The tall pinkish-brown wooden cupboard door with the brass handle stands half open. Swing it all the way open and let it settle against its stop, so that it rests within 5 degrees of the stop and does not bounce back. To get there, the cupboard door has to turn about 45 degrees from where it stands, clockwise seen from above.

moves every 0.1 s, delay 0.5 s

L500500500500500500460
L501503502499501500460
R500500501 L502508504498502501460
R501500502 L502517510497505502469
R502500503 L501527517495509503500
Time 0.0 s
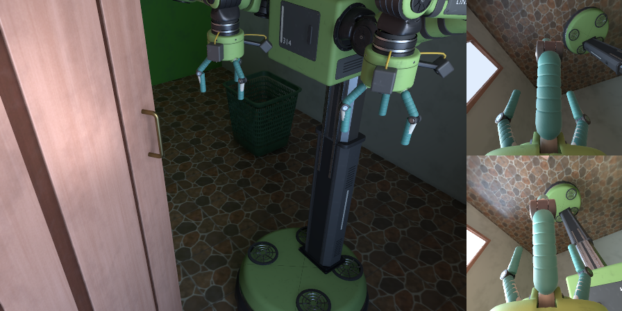C534 R495611483500600500443500582102e466562546 L562595408500600500443500582102e622552442

R502500503 L494535525493513505500
R502500505 L484539532492517507500e518525504
R503500506 L473538536493519508500e510514503
R503500508 L464534539495519509500e503512498
R503500509 L456529539496518511500e491523488
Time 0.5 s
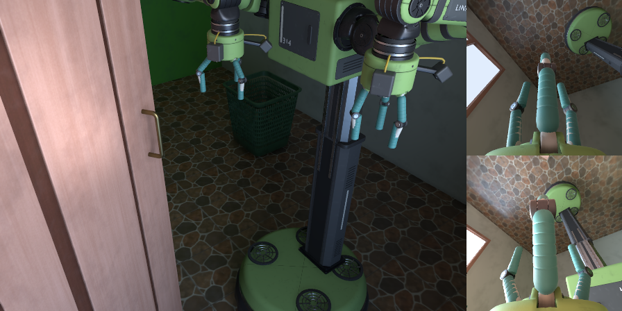C534 R495611483500600500443500582102e466562546 L563597409499600498445501583060e625555442

R503501509 L451524537498518512500
R504501510 L448520535499518512500
R505501511 L446517533500517512500
R506500512 L444514532501516513500
R505500513 L442512532502515514500
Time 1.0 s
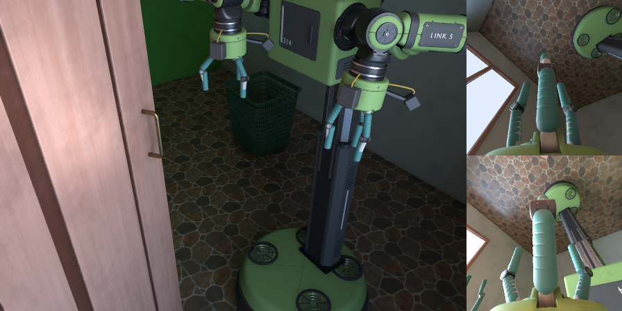C534 R497611485500600500443500582102e465562547 L555613423487598489467506594060e631566442

R505500513 L441510532503515515500
R505501513 L441508532503515516500
R505501512 L441507530504514517500
R505500511 L442507529505514517500
R505500510 L443507527505513518500
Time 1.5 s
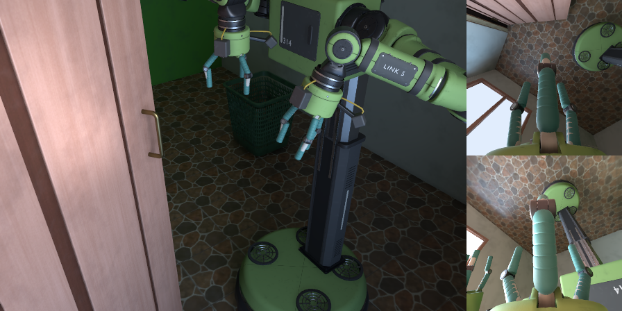C534 R499611490500600500443500582102e464562550 L530623440464593494494504600060e617592431

R505500509 L444507526505513518500
R504500509 L446507525506512519500
R504500508 L447507525506511519500
R503500508 L448508524506510520500
R503501507 L447510524506509520500
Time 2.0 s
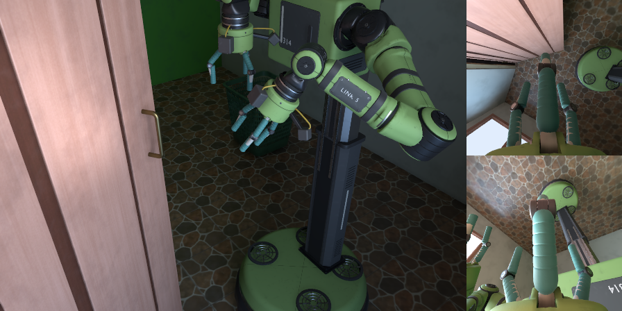C534 R501611496500600500443500582102e462561553 L504627454443582510516499599060e597612431

R502501506 L446513523506508519500
R502500505 L445515523505507517500
R502500505 L449517522504505513500
R502500504 L455519520
R502500503 L463518516501500503500
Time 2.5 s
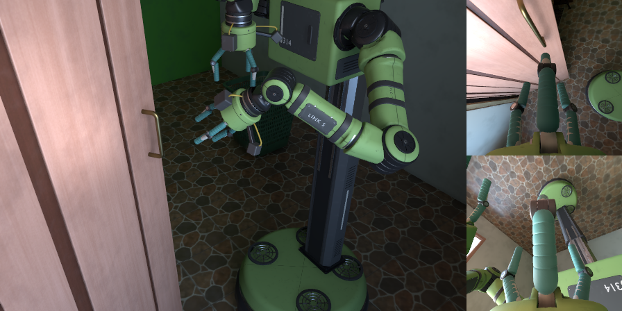C534 R503611499500600500443500582102e461561555 L482629465428564527533498594060e584625437

R501500503 L471516512
R501500502 L479512508
L487509505
L493505502
hold
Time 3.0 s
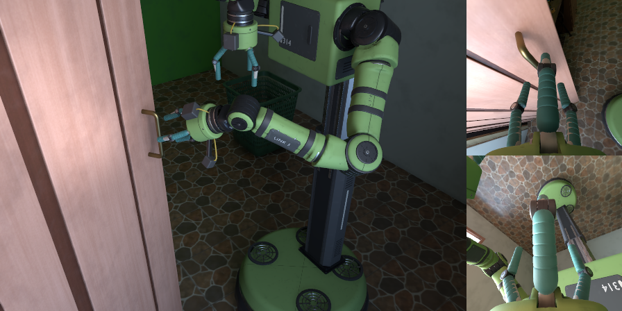C534 R504611502500600500443500582102e460561556 L457636476419543539543500590060e570636447

hold
L500500500
R500500501
L500500500500500500460
L500500500500500500460
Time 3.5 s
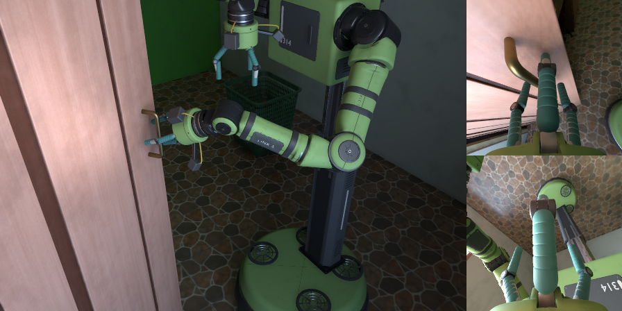C534 R504611502500600500443500582102e460561556 L449640480418543539543500590060e562637452

L500500500500500500460
L500500500500500500460
L500500500500500500478
L500500499500500501500
hold
L502500498
L506500497500501501500
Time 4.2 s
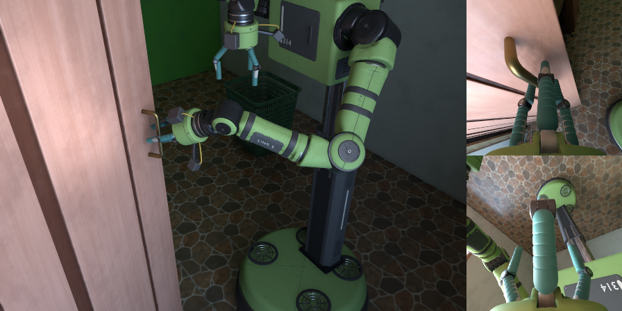C534 R504611503500600500443500582102e460561556 L449640480418543538543500590022e562637452

L515500493500502501500
R501500499 L525500489500503500500
L536500483500503500500
L546500478500504500500
L554500473500504500500
L557500469500503500500
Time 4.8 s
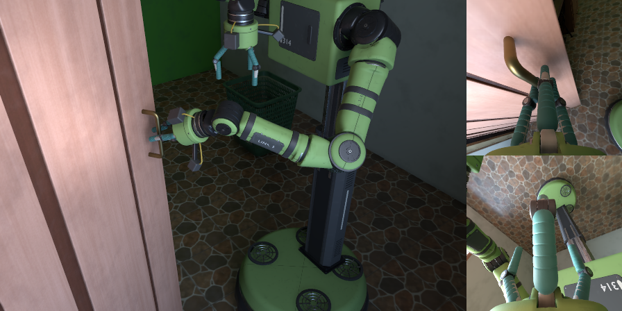C534 R504611503500600500443500582102e460561556 L450641480419543539543500590019e563637452

L558500467500502500500
L557500465500502500500
L556500464
L554500462
L553500461
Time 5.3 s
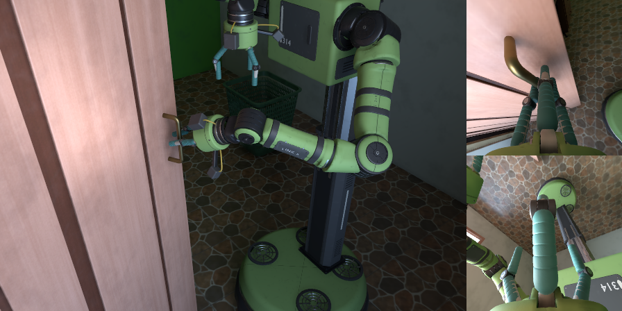C534 R504611503500600500443500582102e460561556 L466641473421543544549500587019e578636445

L552500459500498499500e546478504
L551500457500496499500
L550500456500495499500
L548500454500495499500
L547501453500494499500
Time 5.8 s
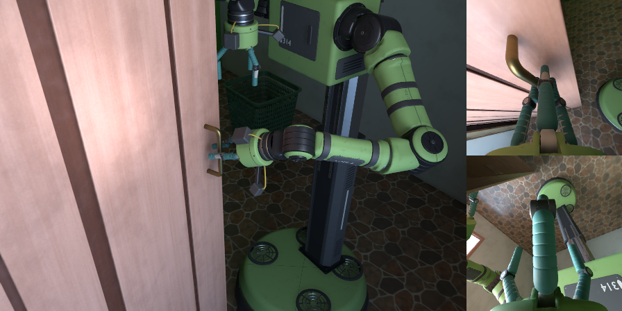C534 R504611502500600500443500582102e460561556 L491640457423542547552500585019e604627441

L545501452500493499500
L544501450500492499500
L543501449500491499500e512496506
L542501447500490499500e509495503
L541501445500488500500e505494500
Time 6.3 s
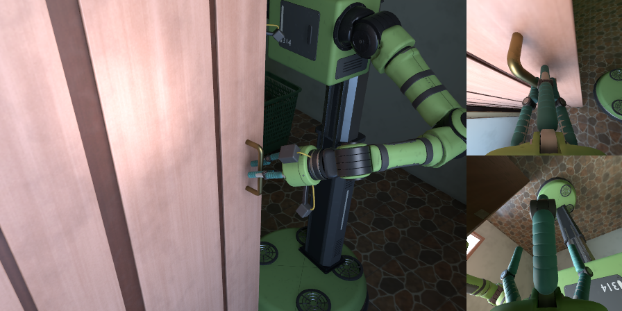C534 R504611502500600500443500582102e460561556 L514640438421542544549500587019e622619444

L539501444500487500500
L537501443500486500500
L535501444500486499500
L531501447500487499500
L527501452500487499500e494490489
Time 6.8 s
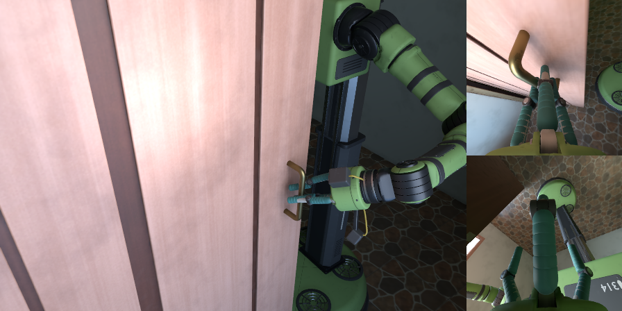C534 R504611502500600500443500582102e460561556 L531640418417542536540500592019e629617447

L522501460500488500500
L518501466500489500500
L514501474501492500500
L511501479500493499500
L508501487
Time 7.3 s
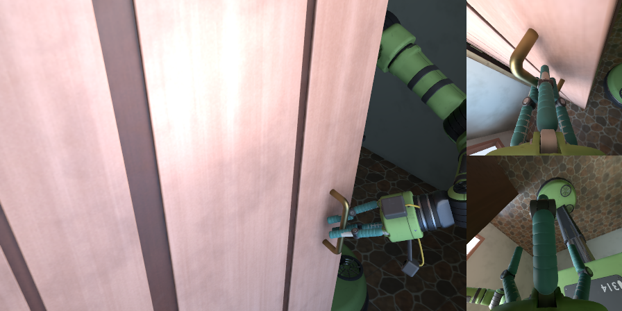C534 R504611502500600500443500582102e460561556 L548640394412542521523500597019e627615445

hold
hold
L502501500501499500500
hold
hold
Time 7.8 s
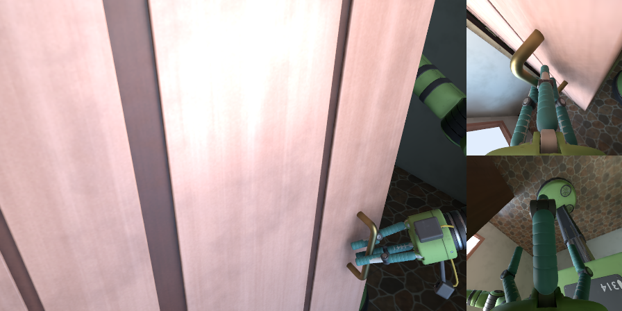C534 R504611502500600500443500582102e460561556 L556640377410542507508500600019e624612441

hold
L503501499
L503501497501498500500
L504501495
L505501494500497500500
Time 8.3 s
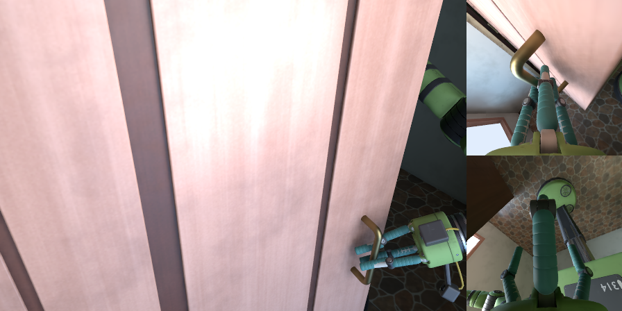C534 R504611502500600500443500582102e460561556 L557640375410543505506500600019e623611440

L505501494
L505501494
L505501494
L505501493
L501500500500500500500
hold
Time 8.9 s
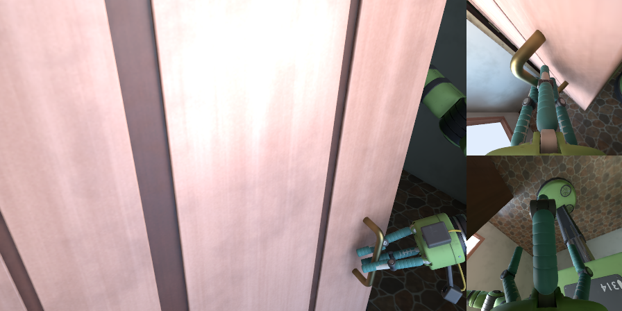C534 R504611502500600500443500582102e460561556 L557640373410542504505500600019e622611440

hold
L502500500
hold
hold
L502500500500500500517
